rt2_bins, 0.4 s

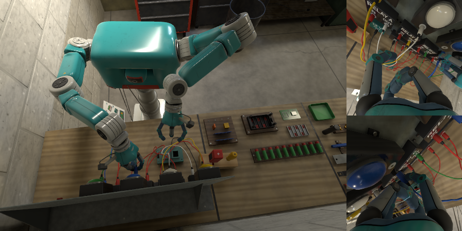R 612 52 1162, 45 24 -86, -89 4 -45, 0, tips 0 22 80, 12 0 123, 0 -7 98, -10 0 122. L 502 187 1191, 60 -5 -80, 79 -7 60, 0, tips 0 -22 80, 30 0 124, 0 8 98, -30 0 123. Base. Camera 712 187 1860, -42 1 -91, 0 100 1

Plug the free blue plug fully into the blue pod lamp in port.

0 129 127 128 128 138 138 255 128 128 128 128 128 128 128 128 128 128 128 128 128 128 128 128 128 128 255 128 128 128 128 128 128 128 128 128 128 128 128 128 128 128
